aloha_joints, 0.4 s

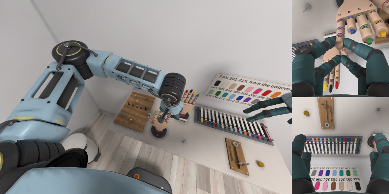R joints 113 72 -93 109 103 -106 -51, 418 -329 316, 0 0 -100, 0 100 0, 112, tips 19 -66 131, 19 66 131, -19 66 131, -19 -66 131. L joints 103 24 -99 117 -99 75 167, 414 -6 214, 30 -12 -95, 31 95 -2, 6, tips 18 10 129, 19 -12 130, -19 -4 130, -19 5 130. Torso joints 719. Base. Camera 125 24 617, 63 22 -75, 33 -94 0
[1.804, 0.424, -1.729, 2.049, -1.732, 1.313, 2.922, 0.05, 0.018, 0.010, 0.129, 0.019, -0.012, 0.130, -0.019, -0.004, 0.130, -0.019, 0.005, 0.130, 1.970, 1.259, -1.619, 1.905, 1.799, -1.844, -0.897, 1.00, 0.019, -0.066, 0.131, 0.019, 0.066, 0.131, -0.019, 0.066, 0.131, -0.019, -0.066, 0.131, 0.719, 0.000, 0.000, 0.000]

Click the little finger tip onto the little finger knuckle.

[1.808, 0.425, -1.725, 2.050, -1.727, 1.318, 2.921, 0.00, 0.018, -0.020, 0.109, 0.019, 0.031, 0.093, -0.019, 0.036, 0.090, -0.019, -0.035, 0.090, 1.972, 1.258, -1.618, 1.904, 1.801, -1.846, -0.897, 1.00, 0.019, -0.066, 0.131, 0.019, 0.066, 0.131, -0.019, 0.066, 0.131, -0.019, -0.066, 0.131, 0.719, 0.000, 0.000, 0.000]
